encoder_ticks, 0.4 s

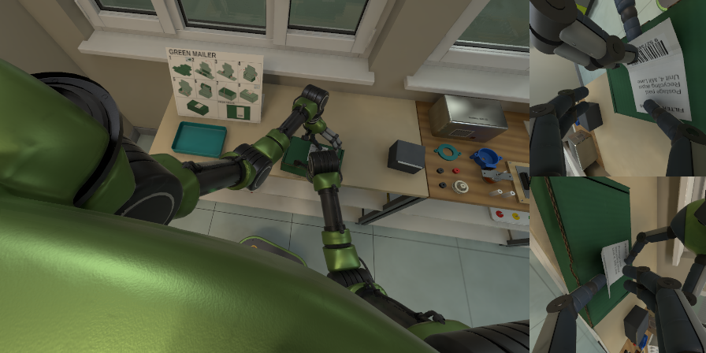R joints -33 3 99 -4 -94 25, 536 8 128, 74 9 -66, 66 8 75, 22, tips 0 -25 147, 12 15 147, -12 15 147. L joints -12 30 61 7 -90 -92, 608 -10 127, -17 -71 -68, 18 66 -73, 76, tips 0 45 145, 12 -48 147, -12 -48 147. Torso joints 678. Base. Camera 84 25 909, 35 17 -92, 43 -90 0
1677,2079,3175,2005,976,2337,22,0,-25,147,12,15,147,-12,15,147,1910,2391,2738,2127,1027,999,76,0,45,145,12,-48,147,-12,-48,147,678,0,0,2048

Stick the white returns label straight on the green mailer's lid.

1682,2087,3172,2019,949,2334,10,0,-11,142,12,15,147,-12,15,147,1913,2390,2721,2133,1049,991,104,0,72,141,12,-48,147,-12,-48,147,678,0,0,2048
